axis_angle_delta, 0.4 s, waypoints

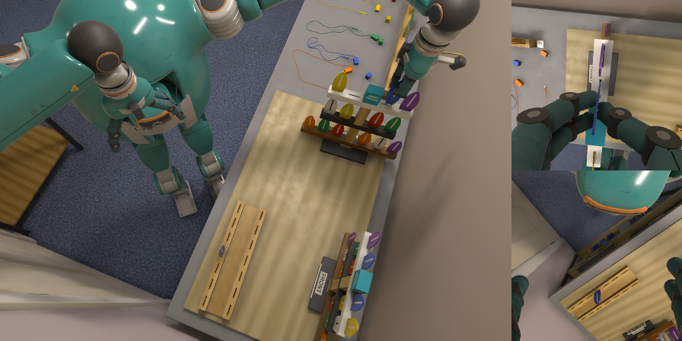R 263 -15 381, 0 0 -100, -19 98 0, 126, tips 0 -75 146, 12 74 147, -12 74 147. L 374 543 342, -5 4 -100, 74 -67 -6, 0, tips 0 7 145, 12 -6 147, -12 -7 146. Base. Camera 664 57 985, -34 15 -93, 41 91 -1

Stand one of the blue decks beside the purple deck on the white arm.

right position: 0.0 0.0 0.0
left position: 0.0 -0.2 -0.7; rotation: 0.40 0.15 0.90 2.5; gripper: 0.0; thumb: 0.0 -1.2 -0.6; index: 0.0 1.0 -0.4; middle: 0.0 0.8 -0.4
